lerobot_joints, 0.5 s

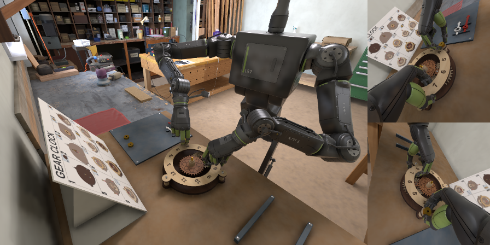R joints 81 51 -101 114 58 -42 32, 454 -119 908, -1 1 -100, 72 69 0, 16, tips 14 32 124, 23 63 125, 6 64 125, -10 43 56, -22 42 51. L joints 37 27 -45 107 46 -73 1, 466 47 895, 2 -1 -100, -63 78 -2, 26, tips 15 -27 124, 23 -67 125, 6 -68 125, -10 -43 56, -22 -42 51. Torso joints 460. Base. Camera 886 252 1362, -63 -55 -54, -67 75 2
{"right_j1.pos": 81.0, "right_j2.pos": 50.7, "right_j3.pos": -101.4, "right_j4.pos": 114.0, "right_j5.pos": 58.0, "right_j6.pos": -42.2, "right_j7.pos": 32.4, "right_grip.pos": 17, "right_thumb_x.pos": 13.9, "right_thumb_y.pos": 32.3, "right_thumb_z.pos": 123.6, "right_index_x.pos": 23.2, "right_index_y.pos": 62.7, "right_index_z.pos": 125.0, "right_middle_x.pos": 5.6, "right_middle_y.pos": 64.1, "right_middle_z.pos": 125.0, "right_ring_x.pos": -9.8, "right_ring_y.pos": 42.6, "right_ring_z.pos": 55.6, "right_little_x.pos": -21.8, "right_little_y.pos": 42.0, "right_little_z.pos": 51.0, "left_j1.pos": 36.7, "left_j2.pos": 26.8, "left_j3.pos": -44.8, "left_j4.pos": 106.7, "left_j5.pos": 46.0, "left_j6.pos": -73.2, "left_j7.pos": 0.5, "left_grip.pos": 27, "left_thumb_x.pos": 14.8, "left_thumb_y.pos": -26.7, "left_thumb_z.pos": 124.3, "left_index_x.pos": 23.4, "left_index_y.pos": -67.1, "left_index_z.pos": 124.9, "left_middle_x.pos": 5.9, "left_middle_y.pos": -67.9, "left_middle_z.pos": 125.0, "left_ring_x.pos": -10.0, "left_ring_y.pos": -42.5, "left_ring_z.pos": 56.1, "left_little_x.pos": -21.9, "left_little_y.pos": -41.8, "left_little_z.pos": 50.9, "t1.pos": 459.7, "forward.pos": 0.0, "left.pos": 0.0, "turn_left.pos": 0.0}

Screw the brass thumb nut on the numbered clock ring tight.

{"right_j1.pos": 81.4, "right_j2.pos": 50.7, "right_j3.pos": -101.7, "right_j4.pos": 113.6, "right_j5.pos": 60.0, "right_j6.pos": -41.4, "right_j7.pos": 29.5, "right_grip.pos": 24, "right_thumb_x.pos": 14.2, "right_thumb_y.pos": 28.4, "right_thumb_z.pos": 123.8, "right_index_x.pos": 23.1, "right_index_y.pos": 66.8, "right_index_z.pos": 125.1, "right_middle_x.pos": 5.5, "right_middle_y.pos": 68.0, "right_middle_z.pos": 125.0, "right_ring_x.pos": -9.9, "right_ring_y.pos": 42.8, "right_ring_z.pos": 55.3, "right_little_x.pos": -21.5, "right_little_y.pos": 42.0, "right_little_z.pos": 51.0, "left_j1.pos": 36.6, "left_j2.pos": 26.9, "left_j3.pos": -44.8, "left_j4.pos": 106.8, "left_j5.pos": 46.0, "left_j6.pos": -73.1, "left_j7.pos": 0.6, "left_grip.pos": 11, "left_thumb_x.pos": 16.5, "left_thumb_y.pos": -42.7, "left_thumb_z.pos": 120.2, "left_index_x.pos": 22.6, "left_index_y.pos": -58.6, "left_index_z.pos": 123.1, "left_middle_x.pos": 5.9, "left_middle_y.pos": -60.0, "left_middle_z.pos": 122.5, "left_ring_x.pos": -10.1, "left_ring_y.pos": -42.8, "left_ring_z.pos": 56.1, "left_little_x.pos": -21.5, "left_little_y.pos": -41.8, "left_little_z.pos": 50.8, "t1.pos": 459.7, "forward.pos": 0.0, "left.pos": -0.1, "turn_left.pos": 0.0}
